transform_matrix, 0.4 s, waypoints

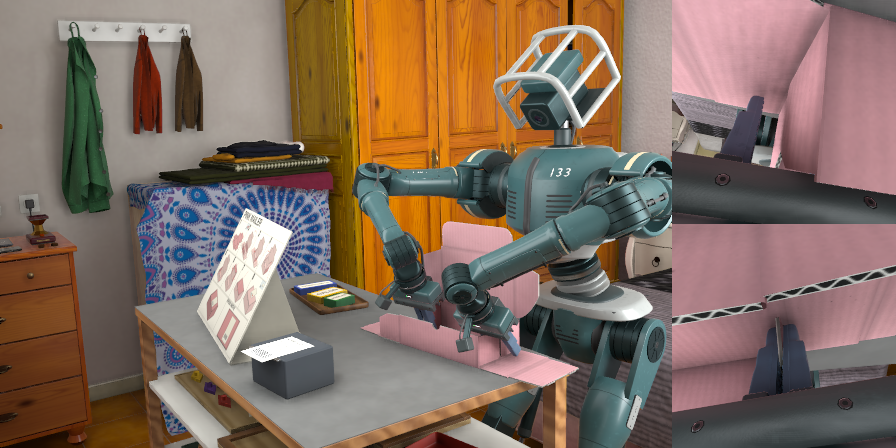R 378 -94 18, -43 -6 -90, 13 -99 0, 2. L 370 113 23, -66 -4 -75, 7 -100 0, 36. Base. Camera 1399 977 503, -58 -80 -16, -81 59 -5
right matrix: 0.892 0.133 -0.432 0.378 0.121 -0.991 -0.056 -0.094 -0.436 -0.003 -0.900 0.018; gripper: 0.002
left matrix: 0.752 0.066 -0.655 0.370 0.050 -0.998 -0.044 0.113 -0.657 0.000 -0.754 0.023; gripper: 0.036
base: 0.000 0.000 0.000

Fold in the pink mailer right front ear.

right matrix: 0.899 0.134 -0.417 0.379 0.124 -0.991 -0.051 -0.095 -0.420 -0.006 -0.908 0.016; gripper: 0.000
left matrix: 0.740 0.067 -0.670 0.371 0.053 -0.998 -0.041 0.113 -0.671 -0.005 -0.742 0.021; gripper: 0.000
